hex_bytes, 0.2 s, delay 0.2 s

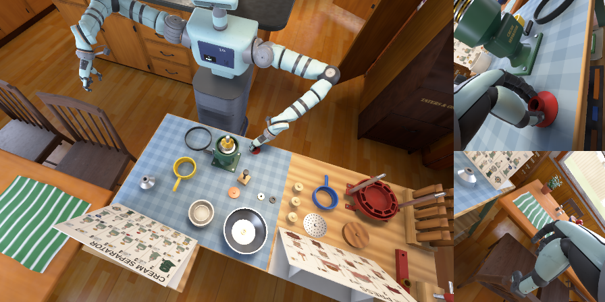R -573 691 693, 0 100 0, -33 0 -94, 38, tips 13 5 96, 12 74 97, 5 37 62. L 185 948 522, 0 100 0, 86 0 51, 23, tips 13 -20 105, 20 -55 105, 5 -56 105. Base. Camera 970, 3 88 47, 100 -3 0

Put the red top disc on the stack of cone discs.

80080080080080080088180080080080080080080080080080A7D06F07FF800847EAC8057E78017FD81180180080D800800800800
